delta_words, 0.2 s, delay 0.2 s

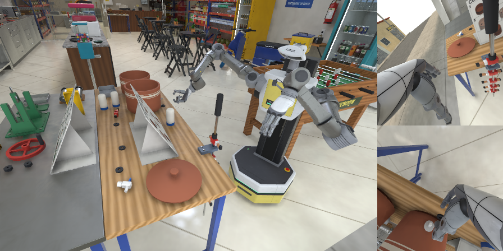R -98 630 1381, -97 0 -23, 0 100 0, 23, tips 15 23 123, 17 78 123, 7 47 80, -11 44 71. L 381 454 711, 0 100 0, 70 0 71, 104, tips 9 10 133, 25 -112 135, 7 -113 135, -11 -113 131. Base. Camera 1481, 2 54 84, 100 -4 0

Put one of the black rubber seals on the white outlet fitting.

R left 1 up 2 near 2 tipaway 3 ccw 2 tipright 1 open 4t500497500i500503500m500500501r500500500 L right 0 tipaway 0 B500500500
